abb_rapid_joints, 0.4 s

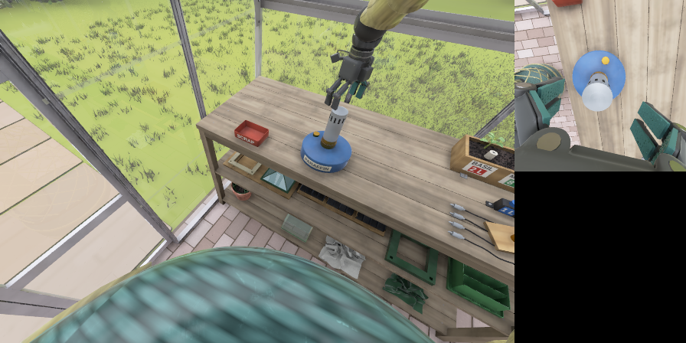R joints 139 -13 13 82 2 -56 139, 827 26 272, 0 0 -100, 85 -53 0, 112. Torso joints 658. Camera 119 31 680, 56 26 -78, 42 -91 0
MoveAbsJ [139.0,-12.8,12.6,81.7,1.5,-55.8,139.2], vmax, fine, tool0;
g_MoveTo 112.0;
Set_torso [658.2];

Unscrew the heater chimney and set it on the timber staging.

MoveAbsJ [136.8,-13.3,12.2,84.3,1.7,-50.5,139.0], vmax, fine, tool0;
g_MoveTo 77.4;
